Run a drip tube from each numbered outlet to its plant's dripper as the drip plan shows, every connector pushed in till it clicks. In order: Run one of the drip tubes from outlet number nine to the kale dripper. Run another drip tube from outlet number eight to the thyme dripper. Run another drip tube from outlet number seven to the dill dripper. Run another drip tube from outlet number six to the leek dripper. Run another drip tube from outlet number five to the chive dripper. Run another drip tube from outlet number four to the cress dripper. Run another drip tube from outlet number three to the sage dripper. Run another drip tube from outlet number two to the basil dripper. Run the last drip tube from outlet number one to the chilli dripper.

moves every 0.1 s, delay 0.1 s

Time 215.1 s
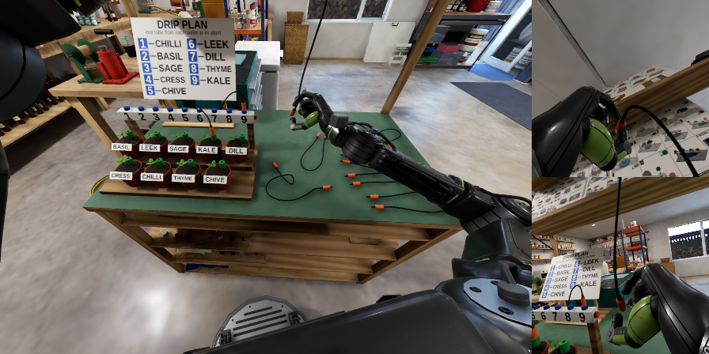C548 R520567372422540547519443580019t517523606i517571608m506544574r490540566l479539560e613580288 L507457381532500595500600500002t518467607i519444608m507455562r490457556l478458550e438509288

R498500500i500495500
Rt500502500i500495500
R499499499i501495500
Rt500502500i501495500
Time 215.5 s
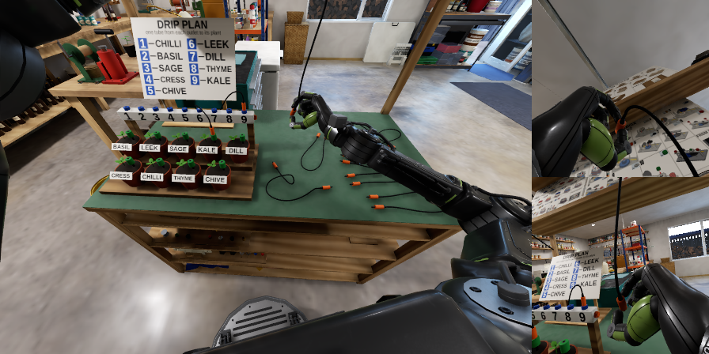C548 R519567372422540547519443580011t518528606i517564608m507544574r490540566l479539560e613580288 L507457381532500595500600500002t518467607i519444608m507455562r490457556l478458550e438509288

Rt500503500i501495500
Rt500504500i500495500
Rt500504500i500495500
Rt500504500i500495500
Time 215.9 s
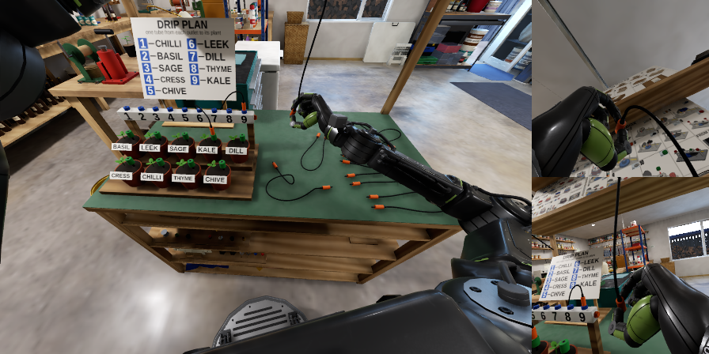C548 R519567372422540547519443580005t517531606i519558608m507544574r490540566l479539560e613580288 L507457381532500595500600500002t518467607i519444608m507455562r490457556l478458550e438509288

Rt500501499i500498498
Rt501503497i501496496m500500498r500500498l500500498
Rt501506496i502493495m500500497r500500497l500500497 Lt501494498i501510493
Rt501506497m500500497r500500497l501500497
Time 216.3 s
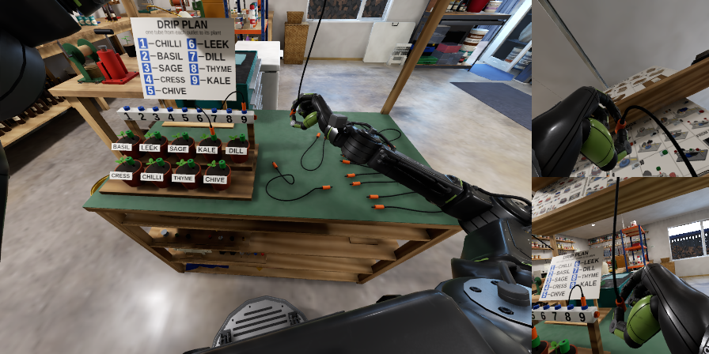C548 R519567372422540547519443580002t518532606i519556608m507544573r490540566l479539559e613580288 L507457381532500595500600500002t518467607i519444608m507455562r490457556l478458550e438509288

Rt500506497i501492496m500500497r500500497l501501497
Ri501491496m500500497r500500497
Rm500500497r500500497l500500498
Rt500506497m500500497r500500497l500500498
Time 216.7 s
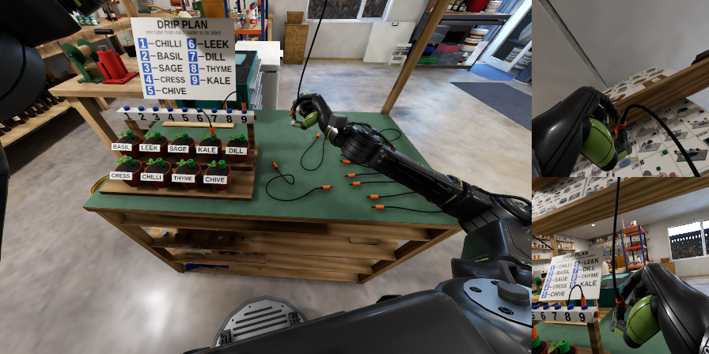C548 R519567372422540547519443580001t518534606i519557608m507544569r490540561l479540555e613580288 L507457381532500595500600500003t519467607i519444608m507455562r490457556l478458550e438509288

hold
Rm500500497r500501497l500501498
B499502497
B496510485
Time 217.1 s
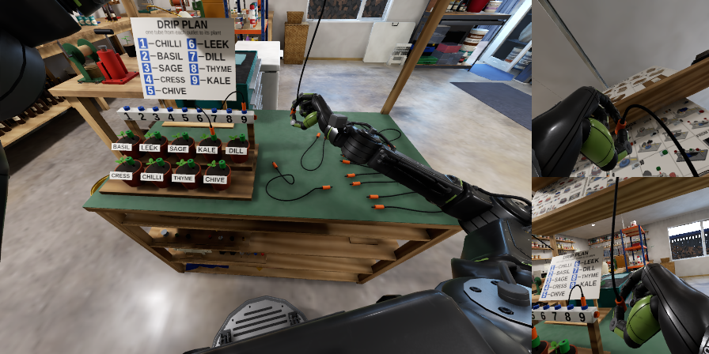C548 R519567372422540547519443580001t518534606i519556608m507544566r490540558l479540553e613580288 L507457381532500595500600500003t519467607i519444608m507455562r490457556l478458550e438509288

Rm500501498r499501499l500501499 B493522468
R496497496501500500500 B490534452
B487540443
Rr500502499 B487542441
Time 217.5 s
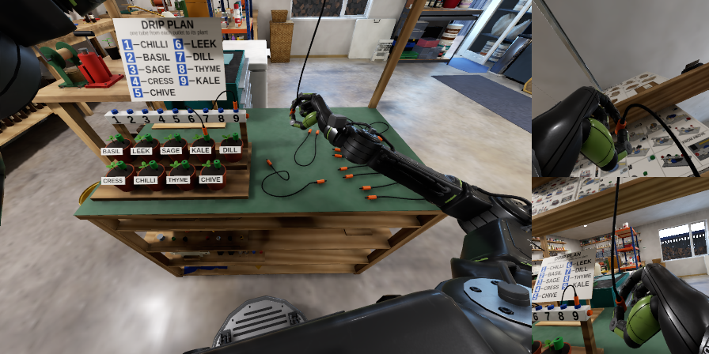C548 R518568371422540548519442580001t518534606i519556608m507545563r490541557l478541551e611580287 L506457381532500595500600500003t519467607i519444608m507455562r490457556l478458550e435508286

B488538446
R503501503 B491529458
B495516475
hold
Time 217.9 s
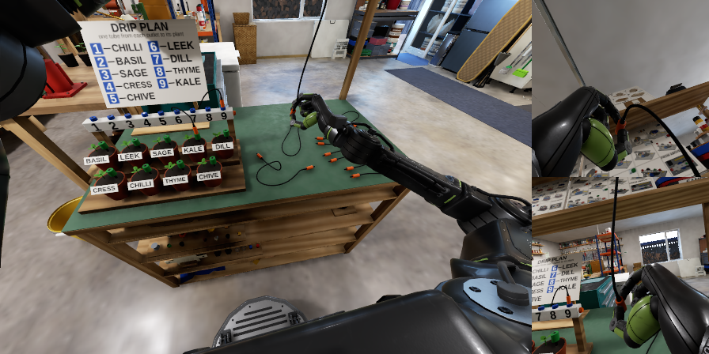C548 R520567373422540548519442579002t518534606i519556608m507545563r490543556l478541551e614581289 L507456381531500595501600500003t519467607i519444608m507455562r490457556l478458550e440509289

hold
hold
hold
Lt499494497i502509494
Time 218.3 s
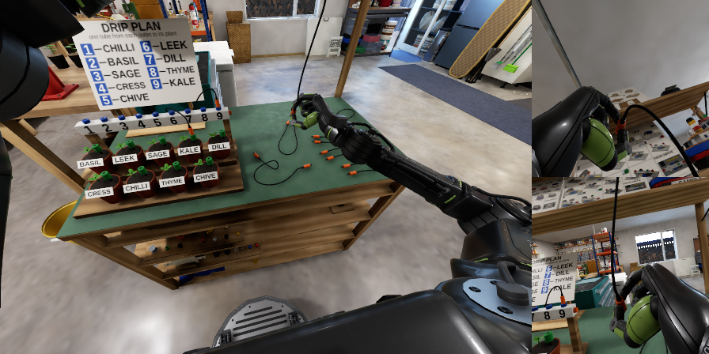C548 R519568372422540548519442580002t518534606i519556608m507545563r490543556l478541551e612581287 L507457381532500595500600500003t519467607i519444608m507455562r490457556l478458550e438509287

hold
hold
hold
hold
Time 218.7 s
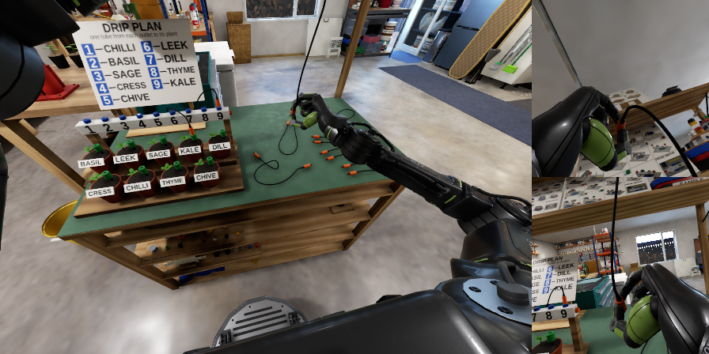C548 R519567372422540548519442579002t518534606i519556608m507545563r490543556l478541551e613581288 L507457381532500595500600500003t518467607i519444608m507455562r490457556l478458550e439509288

hold
hold
hold
R492487506498501500500 L487515499495498495500
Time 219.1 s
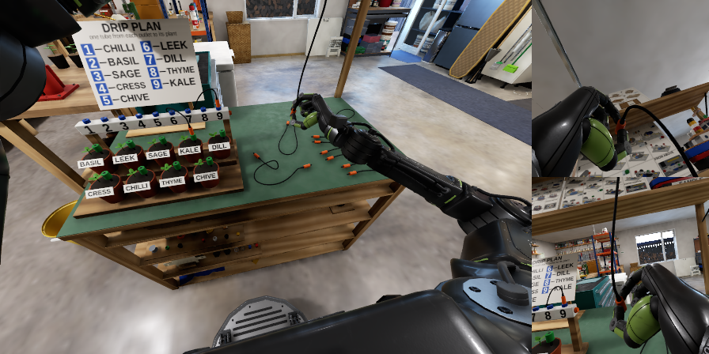C548 R519567372422540548519442579002t518534606i519556608m507545563r490543556l478541551e613581288 L507457381532500595500600500003t518467607i519444608m507455562r490457556l478458550e438509288

R486475515496501500500 L476532501490496489500
R483471518496501499500 L469539503488495487500e476510502
R484471518496502499500 L470538503487495487500e479509501
R486471517496502500500 L473537502487496488500e481510502
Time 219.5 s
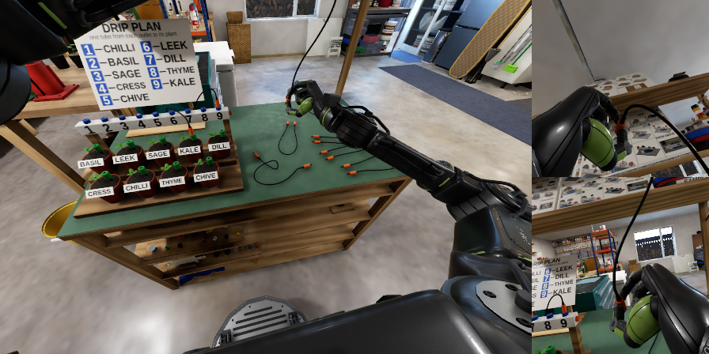C548 R515559378422542547520446582002t518534606i519556608m507545563r490543556l478541551e608576296 L499468382528508596513598488003t518467607i519444608m507455562r490457556l478458550e430512288

R486471516496502500500 L475537501487496488500e483512502
R486471516496502500500 L473537502487495488500e484513502
R485471517496501500500 L472537502488495488500e484514502
R485471517496501500500 L472537502488495488500e485514502
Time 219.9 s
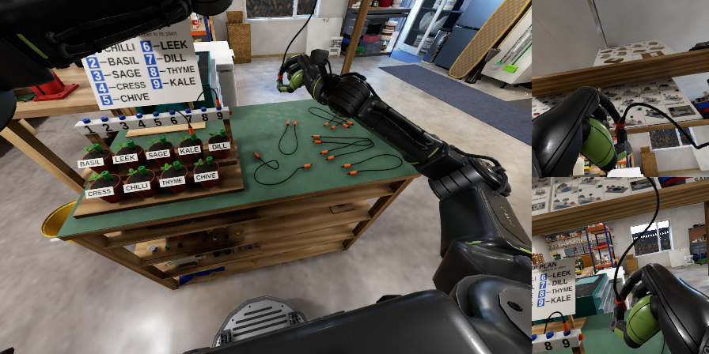C548 R509547386423545546523451584002t518534606i519556608m507545563r490543556l478541551e600569306 L487486384524521595533590471003t518467607i519444608m507455562r490457556l478458550e421517289

R485471517496502500500 L472538503487495488500e486515502
R485471517496502499500 L472537503487495487500e486515501
R485471517496502500500 L472537502488496487500e486516501
R486471517496502500500 L472537502488496488500e486516500
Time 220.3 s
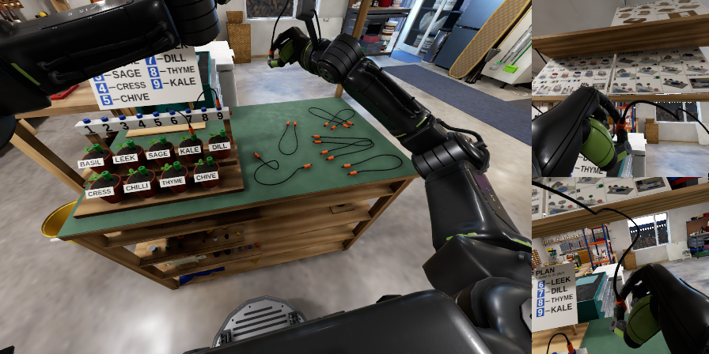C548 R503536394424548545524457587002t518534606i519556608m507545563r490543556l478541551e589560314 L475504385523534591551575459003t518467607i519444608m507455562r490457556l478458550e415523289

R485472517496502500500 L472537503487495488500e487517500
R485471517496502500500 L472537503487495488500e487516499
R485471517496502500500 L472537503488496488500e487515498
R486471517496502500500 L472538503488496488500
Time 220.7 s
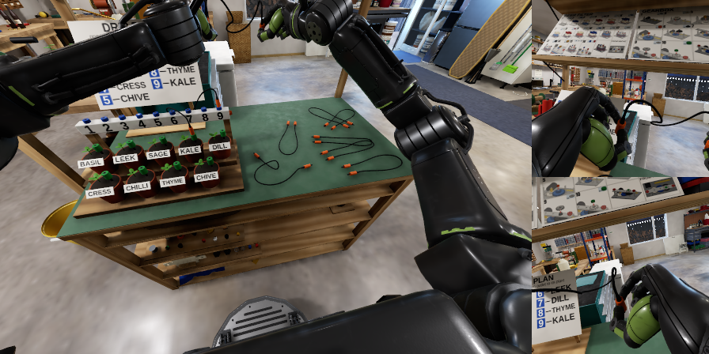C548 R497524403425551543526463589002t518534606i519556608m507545563r490543556l478541551e577550320 L463522387524547585567555450003t518467607i519444608m507455562r490457556l478458550e408531289

R486473515496502500500 L472538503487495487500
R492483508 L472537503487495488500
R498493502 L472537503488495488500e489514496
R501498499500501500500 L473538504488495488500
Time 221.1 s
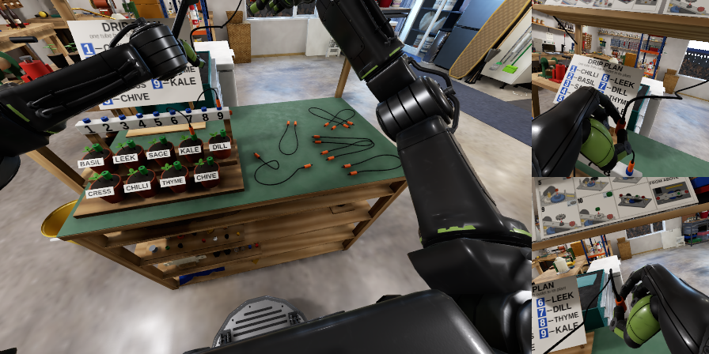C548 R492514409426553541528468591002t518534606i519556608m507545563r490543556l478541551e565540322 L451539389529557577579532447003t518467607i519444608m507455562r490457556l478458550e403538288

L475539505488496488500
L478542509489496489500
L485543512491497491500e502517503
L496537514494498495500
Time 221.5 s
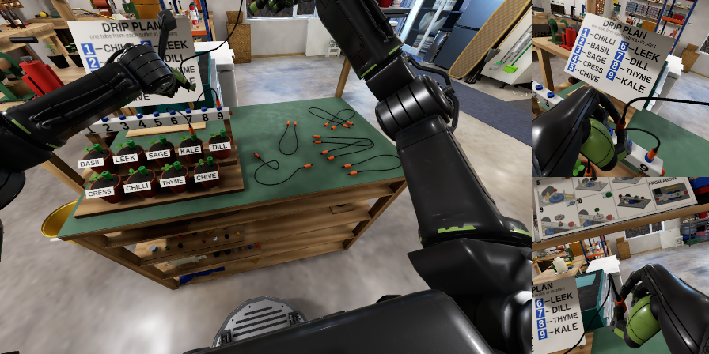C548 R492514410427554542529468590002t518534606i519556608m507545563r490543556l478541551e565540322 L440558392535564568586507449003t518467607i519444608m507455562r490457556l478458550e399546287

L505527514498499498500
L506514508
L503503502t500492496i502509496
hold
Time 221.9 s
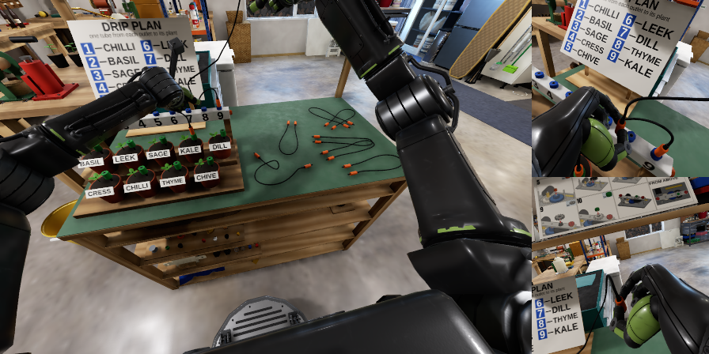C548 R492513409427553542529468590002t518534606i519556608m507545563r490543556l478541551e564540321 L440571397537566565587500450003t518467607i519444608m507455562r490457556l478458550e403551289

hold
hold
hold
hold
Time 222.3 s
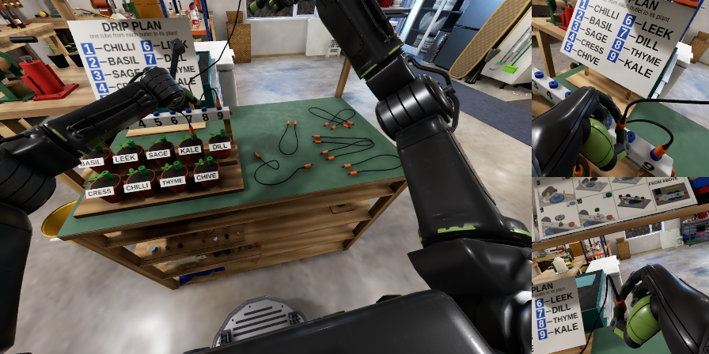C548 R492513409427553542529468590002t518534606i519556608m507545563r490543556l478541551e565540322 L440571397537566565587500450002t518466606i520444609m507455562r490457556l478458550e403551290

hold
hold
L508505511498498499500
L514510521496496498500
L512510516
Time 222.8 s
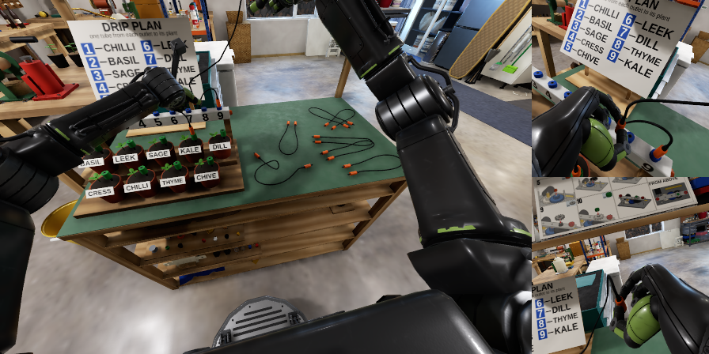C548 R492513409427553542529468590002t518534606i519556608m507545563r490543556l478541551e565540322 L442572400537567565587499451002t518466606i520444609m507455562r490457556l478458550e406551292

L504505505499499500500
L499503498
L499503497
L499504498
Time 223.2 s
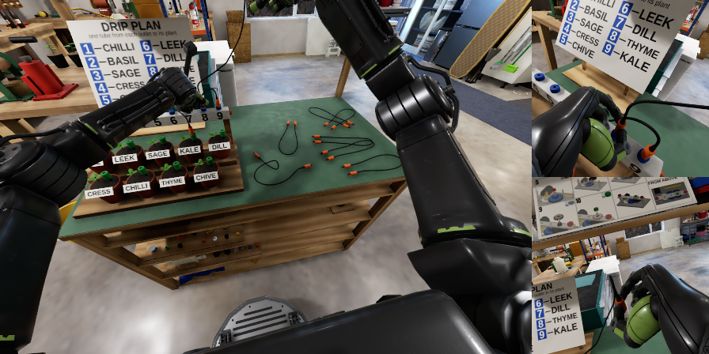C548 R492513409427553542529468590002t518534606i519556608m507545563r490543556l478541551e564540321 L444575404536568564588497453002t517466606i520444609m507455562r490457556l478458550e412552294

L500504499
hold
hold
hold
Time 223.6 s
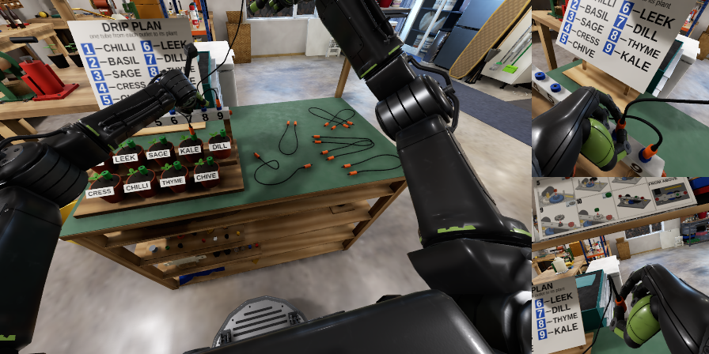C548 R492513410427553542529468590002t518534606i519556608m507545563r490543556l478541551e564540322 L444575404536568564588497453002t518466606i520444609m507455562r490457556l478458550e412552295

hold
R500499499
hold
hold
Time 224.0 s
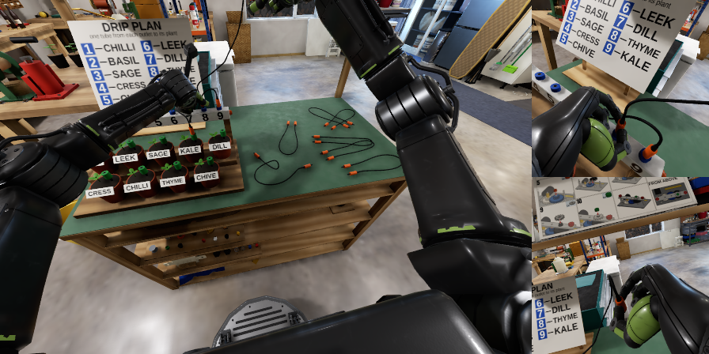C548 R492513410427553542529468590002t518534606i519556608m507545563r490543556l478541551e564540322 L444576404536568564588497453002t518466606i520444609m507455562r490457556l478458550e412552295

hold
hold
hold
L500503499t501486493i502515491m500500501r500500501l500501501
L500505498501500501500t502479488i503521485
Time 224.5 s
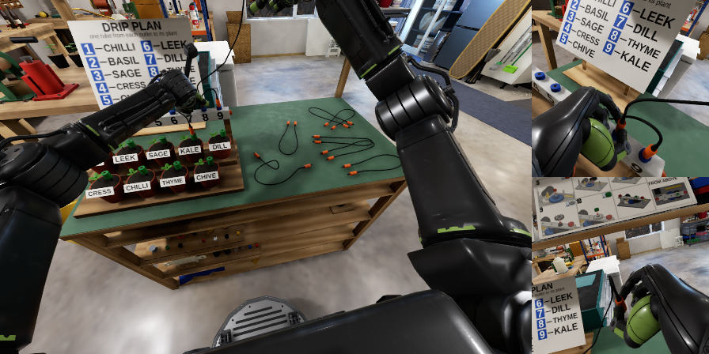C548 R492513410427553542529468590002t518534606i519556608m507545563r490543556l478541551e564540322 L444576404536568564588497453002t518466606i520444609m507455562r490457556l478458550e412552295

L501507498502500503500t502478486i504522483
L501508498502500504500t503477486r500500499l501499500
L500509498502500504500
L500511499501500504500m500500499
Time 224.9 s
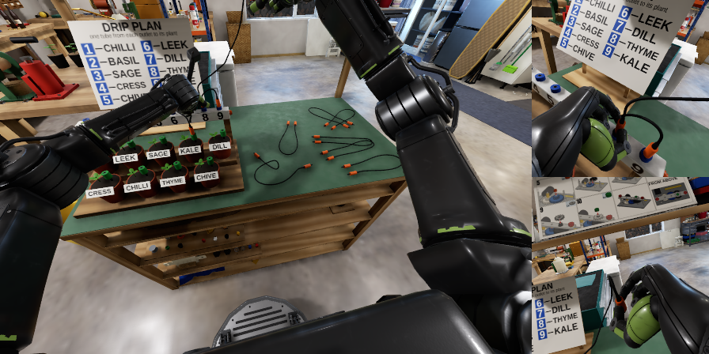C548 R492513410427553542529468590002t518534606i519556608m507545563r490543556l478541551e564540322 L444576404533567566588503453002t518466606i519444609m507455563r490457556l478458551e411553295

L500512499501500504500
L500513499501500505500
L500514498501500504500e502503502
L500510498501500502500
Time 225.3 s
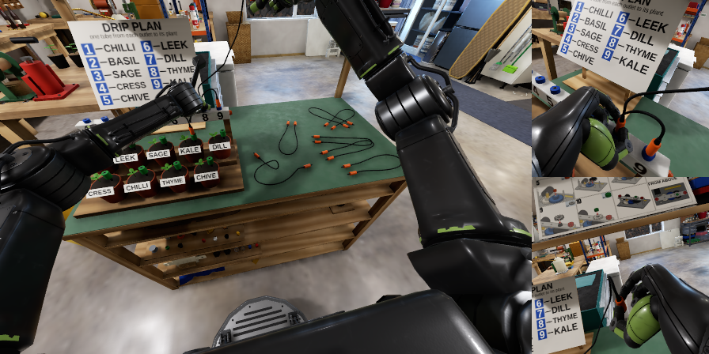C548 R492513410427553542529468590002t518534606i519556608m507545563r490543556l478541551e564540322 L444578404529567569588510453001t521465606i519444608m507455562r490457556l479458551e412554295

hold
hold
L499499499500500500500
hold
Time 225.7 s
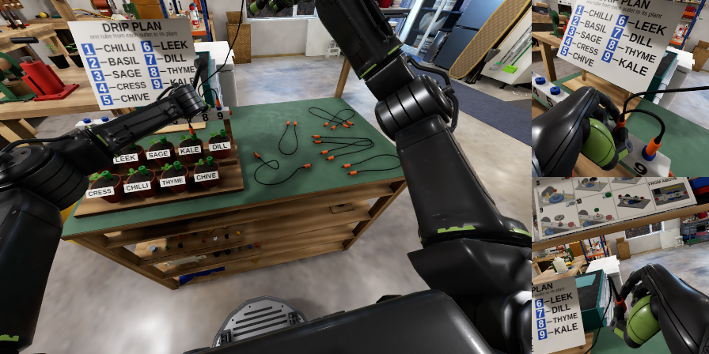C548 R492513410427553542529468590002t518534606i519556608m507545563r490543556l478541551e564540322 L444578404528566569588512453001t521465606i519444608m507455562r490457556l479458551e411554295

hold
Rt501505497i501491494 L499500499
L500498498
hold
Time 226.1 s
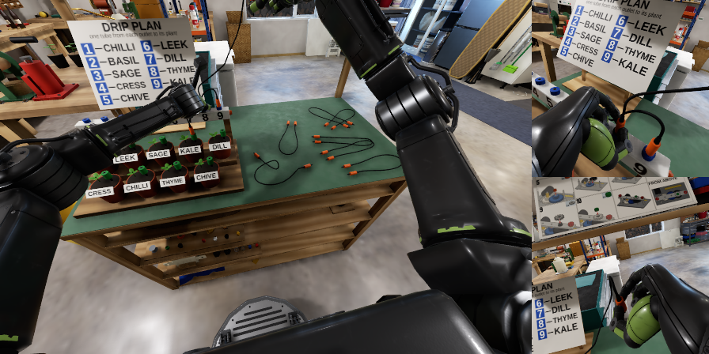C548 R492513410427553542529468590002t518534606i518556608m507545563r490543556l478541551e564540322 L444578404528566569588512453001t520465606i519444608m507455562r490457556l479458551e411554294

hold
hold
Li505522484
Lt500481489i504519487m500501501r500500501l500501501
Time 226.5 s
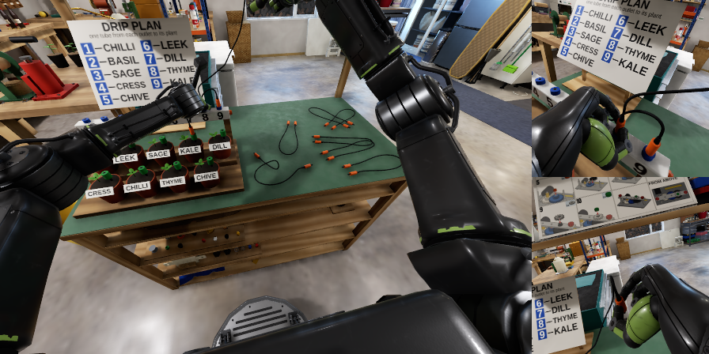C548 R492513409427553542529468590002t519534606i519556608m507545563r490543556l478541551e564540321 L444578404528566569588512453001t520465606i519444609m507455562r490457556l479458551e411554294

Lt499491495i502508494m500501505r500501504l500502503
Lt498502500i500495498m500501507r500502508l500501505
Lt498506500i499491499m500502508r500501505l501502506
L499499499t497507501i498490500m500500507
Li498494500r500500502l500501503
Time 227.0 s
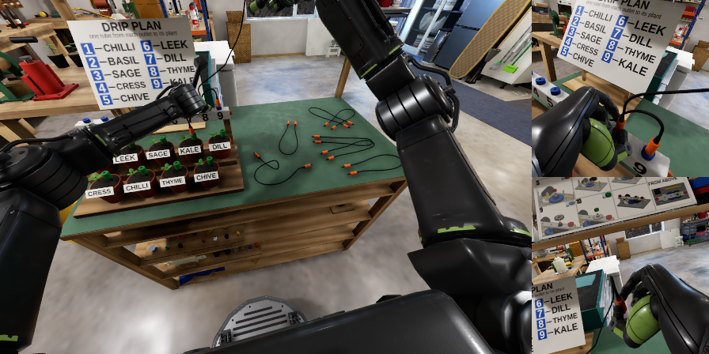C548 R492513410427553542529468590002t519534606i519556608m507545563r490543556l478541551e564540322 L444577404528566569588512453007t518469606i518437607m507457571r490459563l479461557e411554294

Lt499502500i499499500l500500502
Lt500500499i500501500r500500502
Lr499500503
hold
Lr500500503
Lr500500502
L496502494499500500500
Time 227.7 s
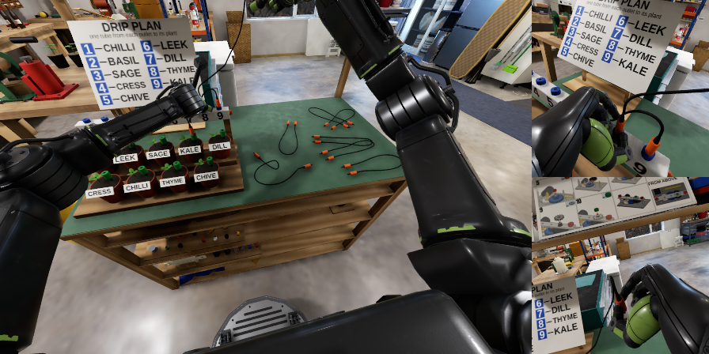C548 R492513410427553542529468590002t519534606i519556608m507545563r490543556l478541551e564540322 L444577404528566569588512454012t517472606i517434608m507456574r490460566l479461560e411554294

L491506486
L485499476
L482483467r500500499
L480470463e468485478
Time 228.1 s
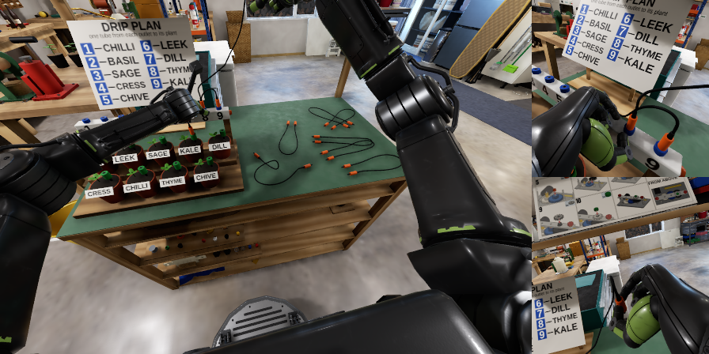C548 R492514410427553542529468590002t519534606i519556608m507545563r490543556l478541551e564540321 L441579398528567569588511454012t517472606i517434608m507456574r490460568l479461560e405554291

L480464463499500500500
Rt499505498 L479465462498499499500
L478468461498498498500
L476471460497498498500
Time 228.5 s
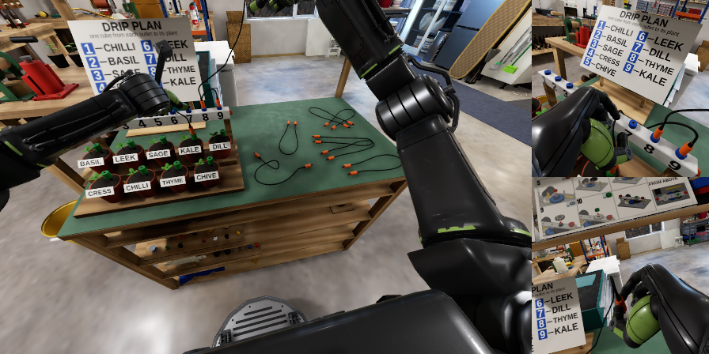C548 R492513410427553542529468590002t519534606i519556608m507545563r490543556l478541551e565540322 L432565383527567569588510455012t517472606i517434608m507456574r490460567l479461560e392548281

L475472460496498498500e477487471
L474473460496497497500e479487470
L475473459496497497500e481489470
L475473459496497498500e483491470
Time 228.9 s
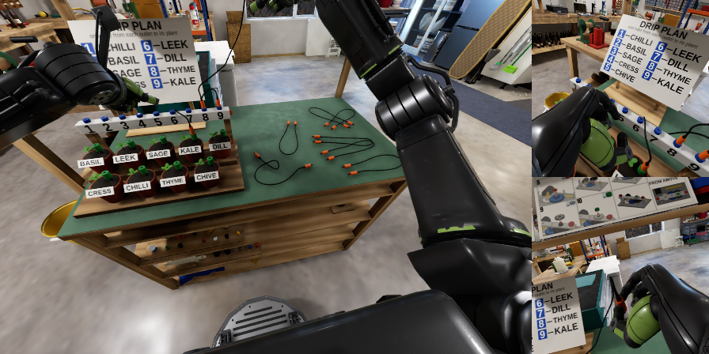C548 R492513410427553542529468590002t518534606i519556608m507545563r490543556l478541551e565540322 L420554366527569567591505458012t517472606i517434608m507456574r490460567l479461560e381543268

L475473460497497498500e485492470
L483480470498498498500
L493490486
hold
